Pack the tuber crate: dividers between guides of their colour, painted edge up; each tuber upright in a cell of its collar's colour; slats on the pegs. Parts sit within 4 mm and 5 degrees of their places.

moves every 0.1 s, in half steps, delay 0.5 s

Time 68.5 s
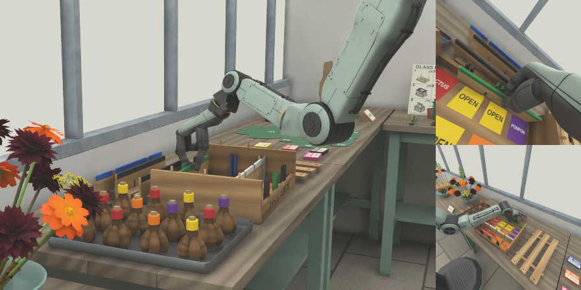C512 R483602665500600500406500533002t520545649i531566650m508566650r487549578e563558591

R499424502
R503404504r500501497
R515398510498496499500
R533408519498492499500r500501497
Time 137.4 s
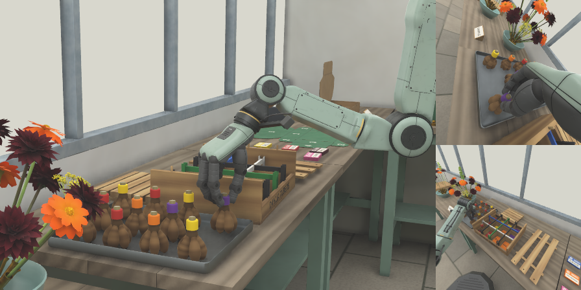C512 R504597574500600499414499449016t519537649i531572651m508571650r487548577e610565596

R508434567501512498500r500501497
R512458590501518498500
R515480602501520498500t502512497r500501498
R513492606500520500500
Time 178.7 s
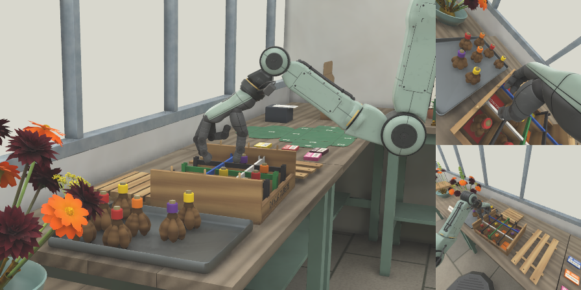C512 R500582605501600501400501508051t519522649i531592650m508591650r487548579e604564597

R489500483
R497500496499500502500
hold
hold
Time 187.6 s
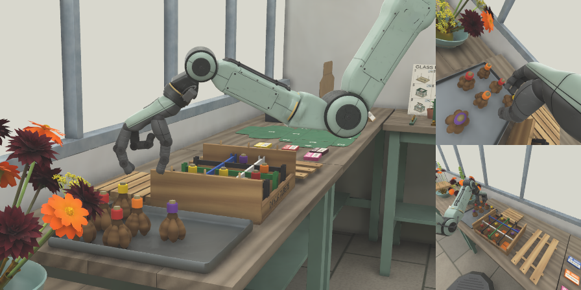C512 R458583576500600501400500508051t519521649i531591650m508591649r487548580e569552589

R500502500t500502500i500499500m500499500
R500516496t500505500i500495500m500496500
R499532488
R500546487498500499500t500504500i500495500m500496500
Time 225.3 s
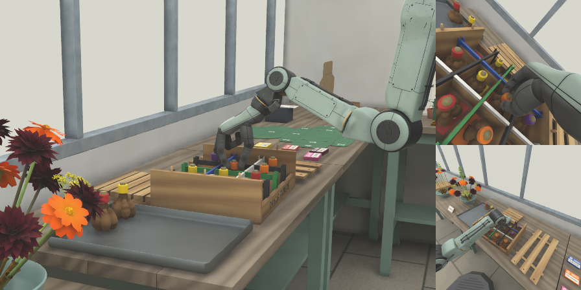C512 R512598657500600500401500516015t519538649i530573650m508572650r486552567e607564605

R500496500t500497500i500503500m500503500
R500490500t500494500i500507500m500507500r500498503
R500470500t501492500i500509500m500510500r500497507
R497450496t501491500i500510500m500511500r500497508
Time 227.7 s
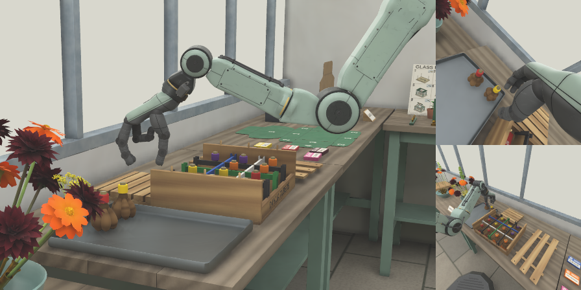C512 R453583596501600500401501517052t519521649i531591650m508592650r487549579e565550596

R484500487
R496500498
hold
hold
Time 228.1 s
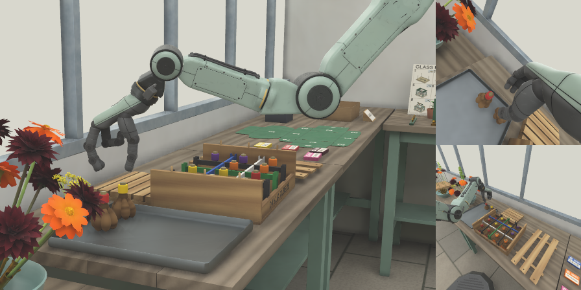C512 R439583582501600500401501517052t519521649i531591650m508592650r487549579e553541589

R500516496t500503500i500498500m500498500
R499534488t500506500i500495500m500495500
R500548487t500506500i500495500
R501552489t500506500i500495500m500495500
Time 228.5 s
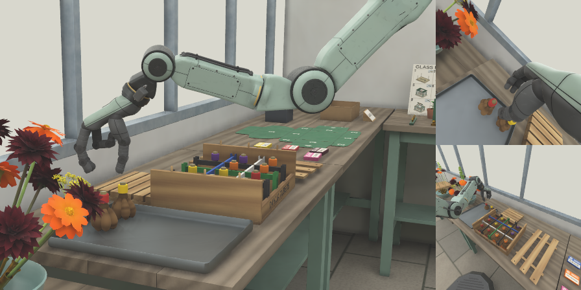C512 R437583580500600500401500517052t519521649i531591650m508592650r487549579e552539589

R501550494t500505500i500495500m500495500
R499544497t500505500i500495500m500495500
R500530500t500505500i500495500m500495500
R500518500t500505500i500495500m500495500
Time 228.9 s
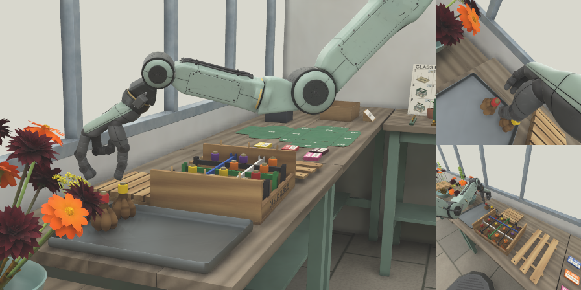C512 R437589578500600500401500517043t519525649i531587650m508587650r487549579e552540588

R500508500t500506500i500495500m500495500
R500502500t500505500i500495500m500495500
Rt500506500i500494500m500495500
Rt500506500i500494500m500495500
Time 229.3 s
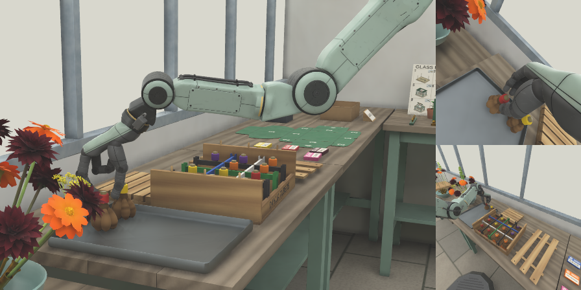C512 R437598577500600500401500517030t519532649i531581650m508581650r487549579e552540588

Rt500501499i500500499m500495500
Rm500495500
R500500500t501506498i499495499m500499499
R500498500t501511498i499493499m500499499r500500498
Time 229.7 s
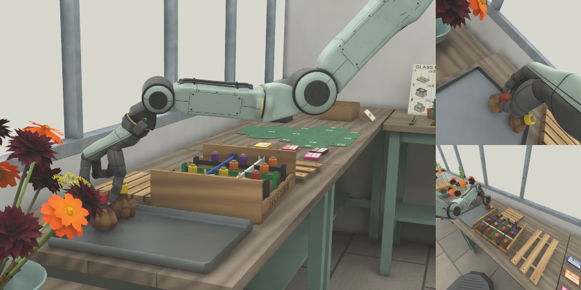C512 R437600577500600500401500517018t519537649i531575650m508575650r487549579e553540588

Rt501513497i499493499m500498498r500500496
Ri499493498
R500498500r500500497
R500494500i499492498m500496499r500500497
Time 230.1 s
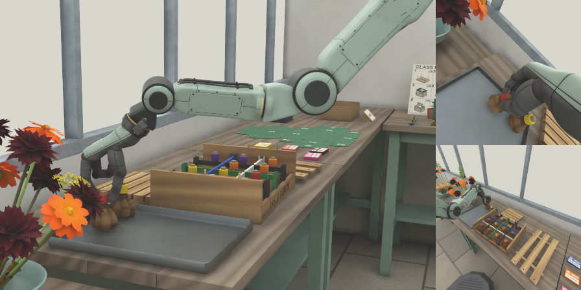C512 R437600577500600500401500517016t519537649i531574650m508571650r487549579e553540588

R500486500r500500497
R500468500t502512497m500496498r500501497
R501448498r500501497
R500422500r500501497
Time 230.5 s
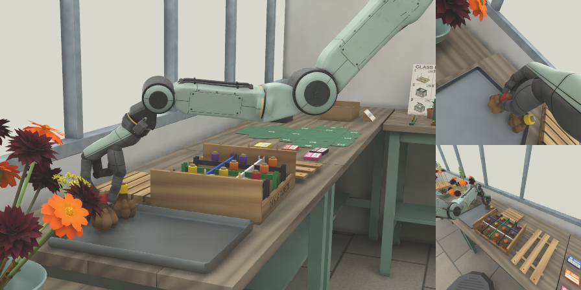C512 R437599577500600500401500517015t519539649i531574651m508572650r487549575e553540588

R503404504t502514496i498491497m500496498r500501497
R514400516m500495498
R528410533r500501498
R546434555r500501499
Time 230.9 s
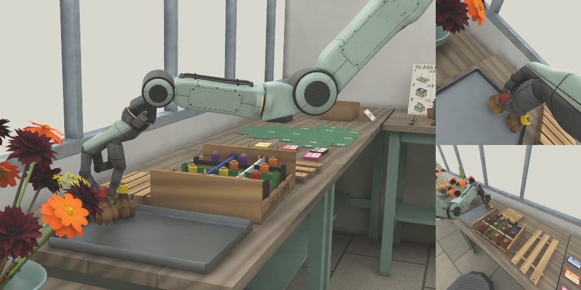C512 R437593577500600500401500517014t519539649i532574651m508571649r487550571e553540587

R562460572
R569482581
R570496583501498498500
R570502583
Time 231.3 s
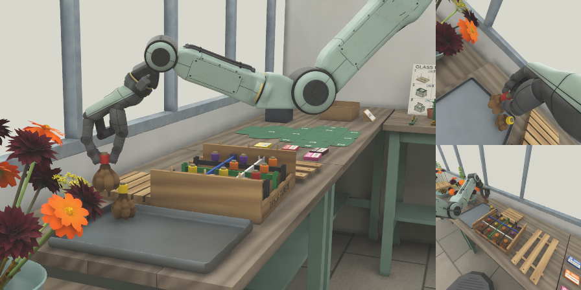C512 R440572581499600500401499517014t519539649i531574651m508571649r487551568e553540589

R571502584
R571502584
R569506581
R562518572
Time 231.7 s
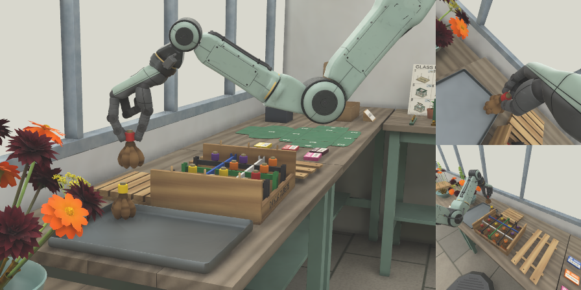C512 R454567597499600500401499517014t519539649i531574651m508571649r487551567e562548596

R550532560
R529538535
R511534514t503514496
R503522504
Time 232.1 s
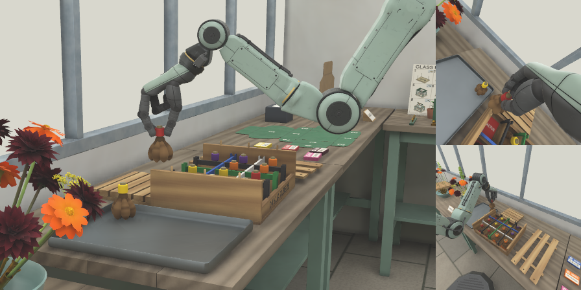C512 R469567615499600500401499516014t519539649i531574651m508571649r487551568e573554603

hold
hold
hold
hold
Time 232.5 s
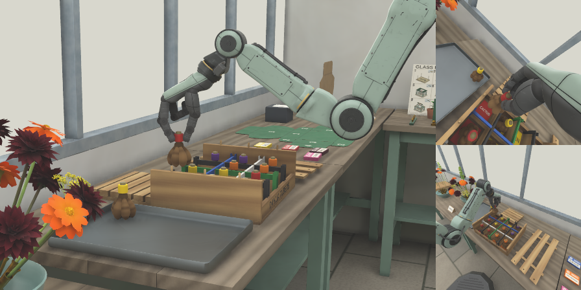C512 R477574623500600500401500516014t519539649i531574651m508571649r487551568e581557605

R500518500
R501542498
R503566499
R502580501
R500576500499500502500
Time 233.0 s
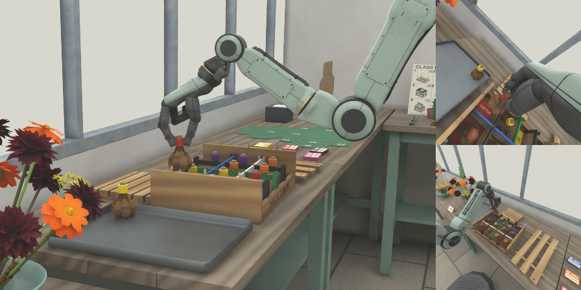C512 R477575623500600500401500516014t519539649i531574651m508571649r487551568e582557605

R501560498
R500538500
R500520500500500500500
R502510501
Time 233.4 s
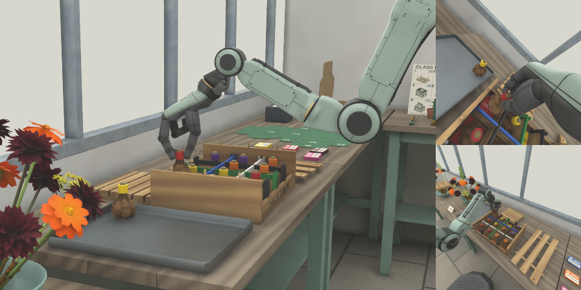C512 R477589623500600500401500516014t519539649i531574651m508571649r487551568e586559604

hold
hold
hold
Rt503510498i499493498m500497499
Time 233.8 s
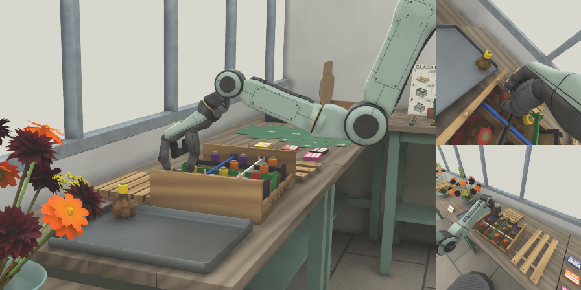C512 R477598623500600500401500516014t519539649i531574651m508571649r487551568e589560603

R498502499t501504499i500498499m500499499
Rt500499500i500501500m500501500
R501502498
Ri499501500m500501500
R500500500t500499500i500501500m500501500
R500496500t500497500i500503500m500503500
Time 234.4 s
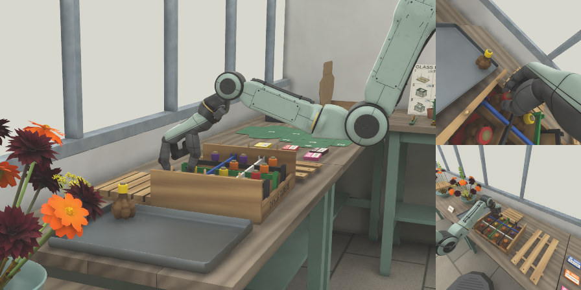C512 R477598623500600500401500516015t519539649i531574651m508571649r487551568e589560603

R500490500t500493499i500506499m500508500r500499503
R500474500t501492499i499508499m500510500r500498507
R496456498t501491500i499509500m500511501r500497508
R483438489t500491500i500509500m500510500r500499507
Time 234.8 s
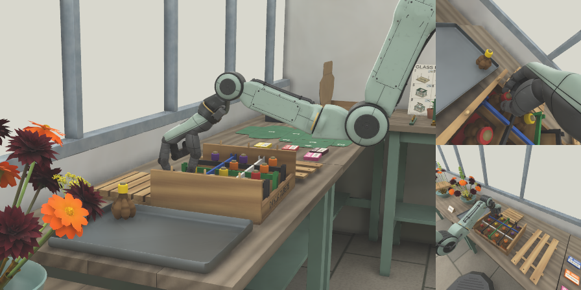C512 R477599623500600500401500516018t519537649i531576651m508573649r487551568e589560603

R466430478t500492500i500507500m500508500r500500505
R445450463t500495500r500500503
R426478448
R419494443r500500501
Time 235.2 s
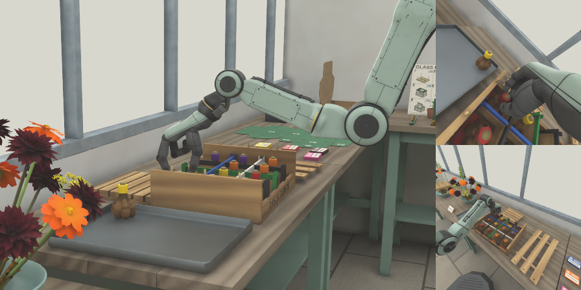C512 R477595623500600500401500516033t519530648i531583650m508582649r487549573e588560604

R419498443
R426500448
R436498454
R452498466
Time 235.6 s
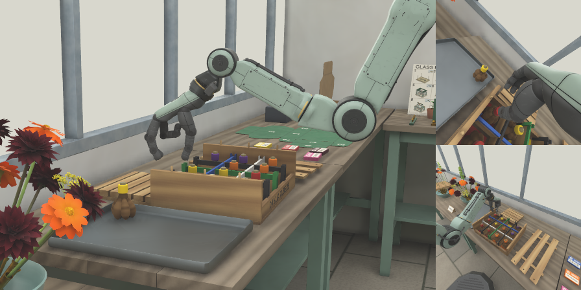C512 R468583617500600500401500516051t519521649i531591650m508591650r487549579e576555603

R467500476
R485500490
R496500498
hold
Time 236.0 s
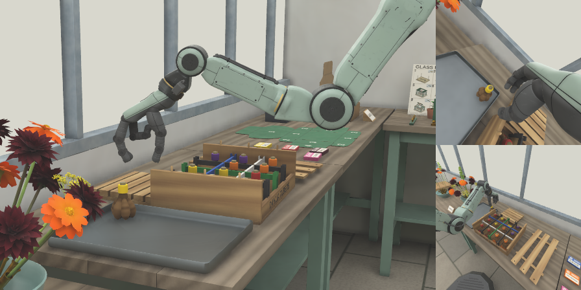C512 R451583605501600500401501516052t519521649i531591650m508591650r487549580e562548599

hold
R501516494t500504500i500497500m500497500
R499534488t500505500i500495500m500495500
R500550487t500505500i500495500
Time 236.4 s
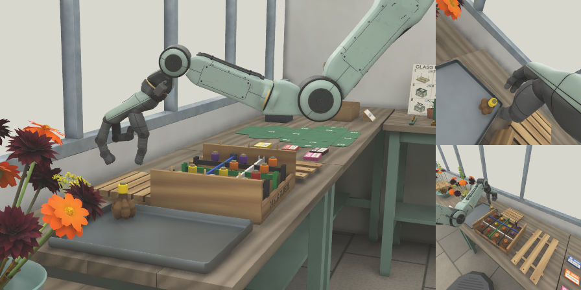C512 R444582601500600500401500516052t519521649i531591650m508591650r487549580e559545598

R500554487t500504500i500495500m500495500
R500552491t500504500i500495500m500495500
R499544497t500504500i500495500m500495500
R500530500t500504500i500495500m500495500
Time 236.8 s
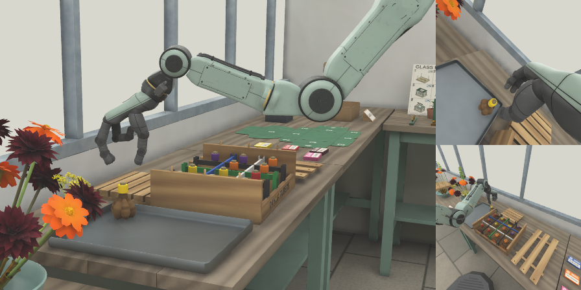C512 R445585600500600500401500516048t519523649i531590650m508590650r487549580e559546597

R500518500t500504500i500495500m500495500
R500508500t500504500i500495500m500495500
Rt500505500i500495500m500495500
Rt500505500i500495500m500495500
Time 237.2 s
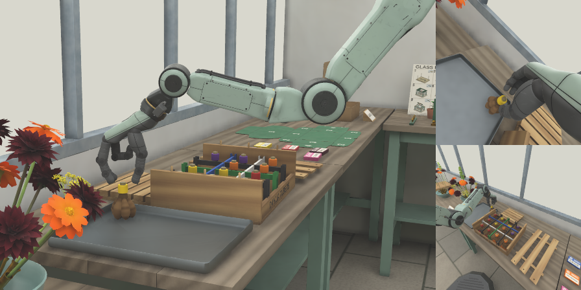C512 R444596598500600500401500516036t520528649i531583650m508583650r487549580e561547597

Rt500505500i500495500m500495500
Rt500505500i500495500m500495500
Rt500500499i500500499m500498500
Rt500505498i500498499m500499499r500500499
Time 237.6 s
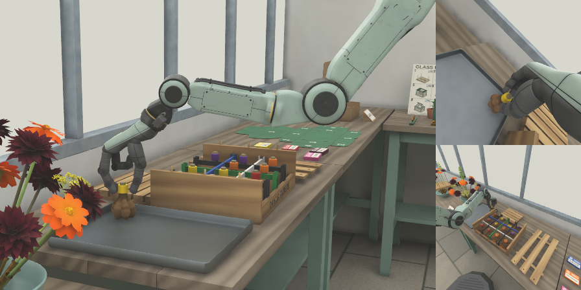C512 R444600598500600500401500516025t520533649i531577650m508577650r487549580e561547597

R500498500t501510497i499496498m500497498r500500497
R500498500t501513497i499494499m500496498r500500496
Rm500495498
Ri499494498r500500497
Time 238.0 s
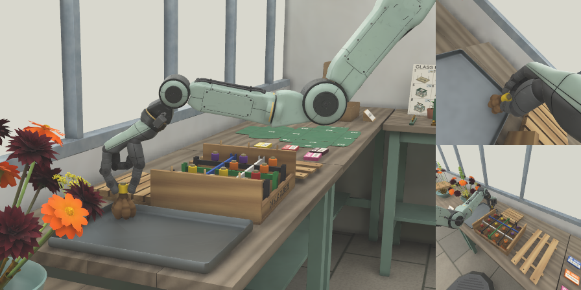C512 R444600598500600500401500516017t520536649i531572651m508572650r487549580e561547597

Rr500500497
Rm499495498r500500497
R500496500r500501497
R500490500
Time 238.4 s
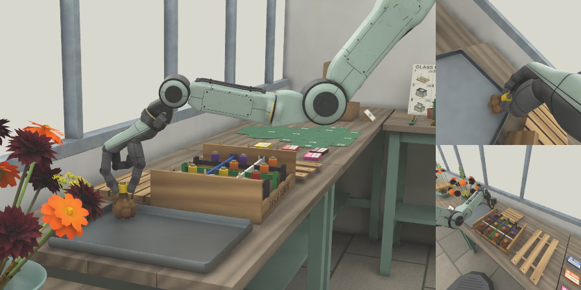C512 R444599598500600500401500516015t520538648i531573650m508572650r487549576e561547597

R500480500r500501497
R500462500
R500440500r500501497
R500416500
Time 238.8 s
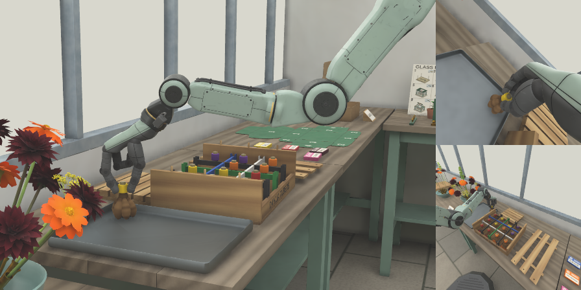C512 R444599598500600500401500516015t520538648i531572650m508572650r487549573e561547597

R505404507
R516404522
R530418542
R544442563
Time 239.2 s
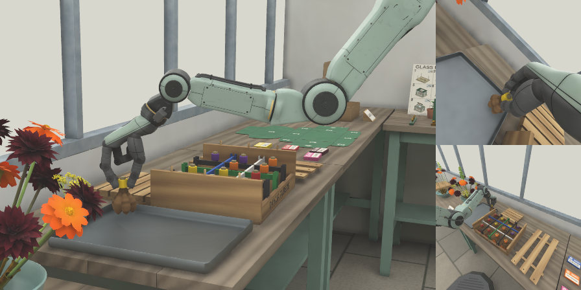C512 R444593598500600500401500516015t520538648i531572650m508572650r487550569e560546597

R556470579
R561488586
R561498588
R561502588
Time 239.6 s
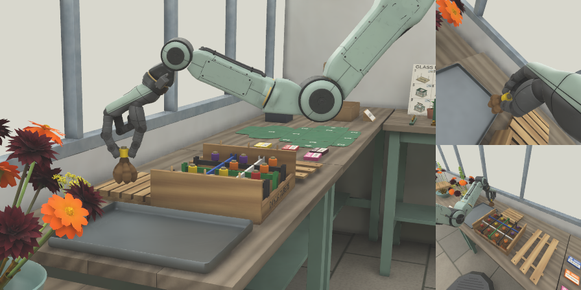C512 R447573601499600500401499516015t520538648i531572650m508572650r487551568e559545599

R561504588
R561502588
R561502588500502500500
R560502585
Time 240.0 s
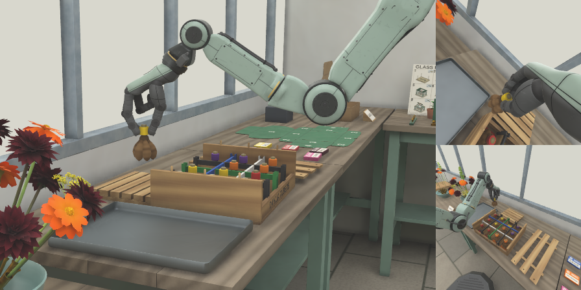C512 R459567618499600500401499516015t520538648i531572650m508572650r487551568e566550606

R560502585
R560500585501500498500
R555508580
R547524570
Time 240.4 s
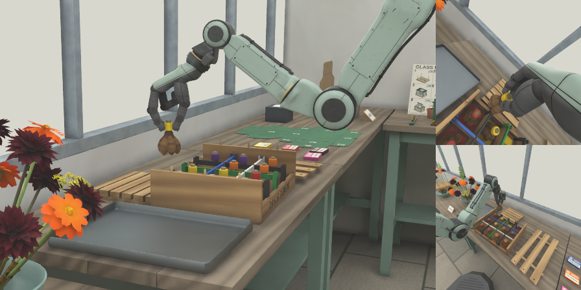C512 R472567637499600500401499516015t520538648i531572650m508572650r487551568e575553613

R533534549
R518536523
R505528507
R502514501
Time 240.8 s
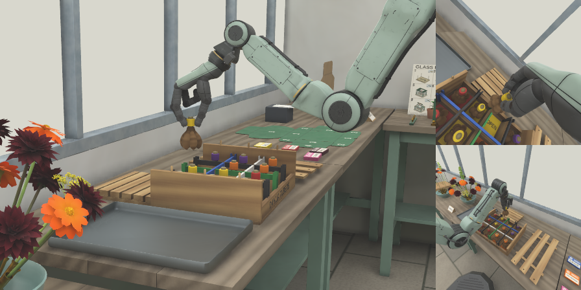C512 R485568656499600500401499517015t520538648i531572650m508572650r487551568e581555619

hold
hold
R498516499
R496538498
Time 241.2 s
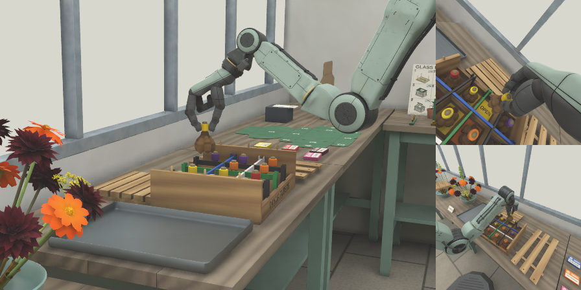C512 R492575664499600499401500517015t520538648i531572650m508572650r487551568e585556620

R496564498501500498500
R498578499t500510497r500501500
R502574501
R503560499
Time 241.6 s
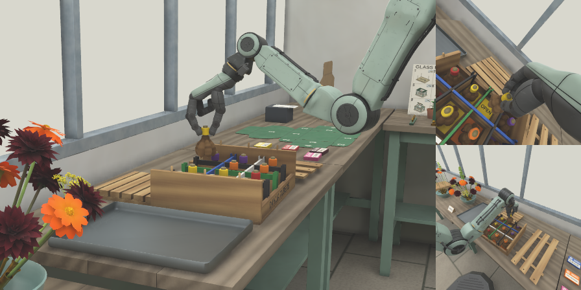C512 R492576665499600500401499517015t520538648i531572650m508572650r487551568e586557620

R500538500
R500522500
hold
hold
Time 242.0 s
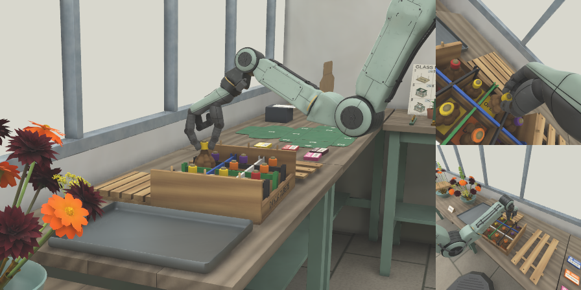C512 R491591664501600500401501517015t520538648i531572650m508572650r487551568e589558617

hold
hold
R500502500t500508498i499496499m500496498
Rt500503500i500498500m500499500
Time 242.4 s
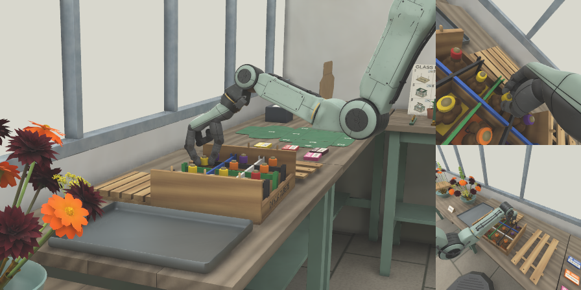C512 R491598664500600500401500517015t519538648i531572650m508572650r487552568e591559616

Rt500499500i500501500m500501500
hold
Ri500501500m500501500
Rt500499500i500501500m500501500
R500496500t500497500i500503500m500503500
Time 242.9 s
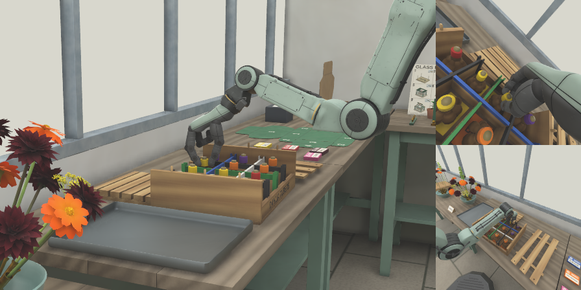C512 R491599664500600500401500517015t519538648i531572650m508572650r487552568e591559616

R500488500t500493500i500508500m500509500r500499503
R500470500t500491500i500511500m500511500r500499506
R502452501500502500500t500489500i500512500m500512500r500499506
R507434513500508500500t500489500i500511500m500511500r500499506
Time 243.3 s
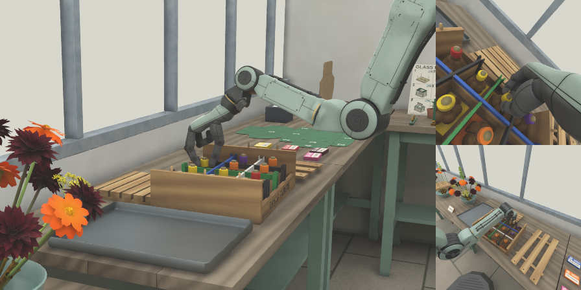C512 R491599664500600500401500517019t519536648i531574650m508573650r487552568e591559616

R516426526500516500500t500493500r500498505
R525448542498526499500t500497500r500498505
R531478552498534499500
R534494556500538500500
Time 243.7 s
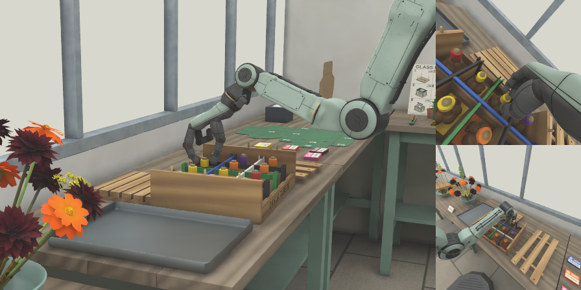C512 R491594664500600500401500517037t519528649i531583650m508583650r487551572e590559617

R534498556500538500500
R536500557501536498500
R535500559501536498500
R533500558500536500500
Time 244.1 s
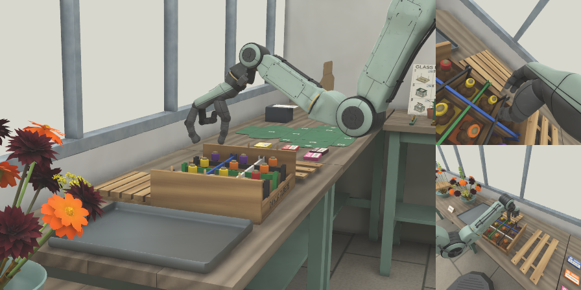C512 R496582671500600500405500532054t519519649i531592650m508592650r487548579e589558619

R533500558502538501500
R534500556503538499500
R534500556501536498500
R534500556501536498500
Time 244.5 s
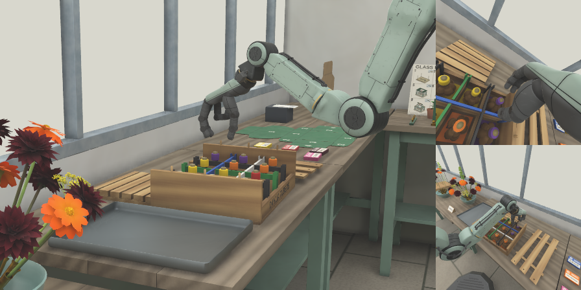C512 R503581684500600499418500557054t519519649i531592650m508593650r487548580e591558620

R535500559501538498500
R534500556501536498500
R534500556503536499500
R536500557502538501500
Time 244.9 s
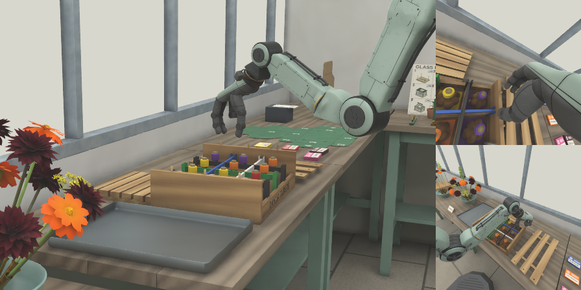C512 R511581697499600500438500578054t519519649i531592650m508593650r487548580e591558623

R534500556500536500500
R534500556501536498500
R533498558501538498500
R533498558501538498500
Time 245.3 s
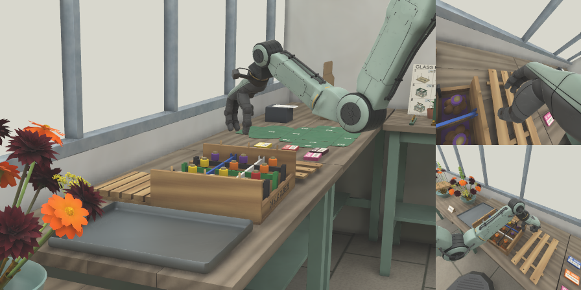C512 R519581709500600499462500592054t519519649i531592650m508593650r487548580e590556626

R536500557501536498500
R536500557503536499500
R534500556502536501500
R534502556500536500500
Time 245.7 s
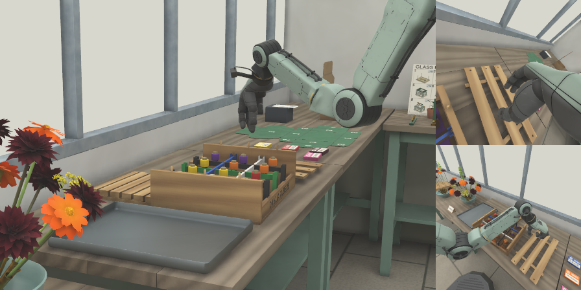C512 R527581722500600500489500599054t519519649i531592650m508593650r487548580e587553633

R532510555501536498500
R529532549501532498500
R522554536500524500500
R513554518502512501500
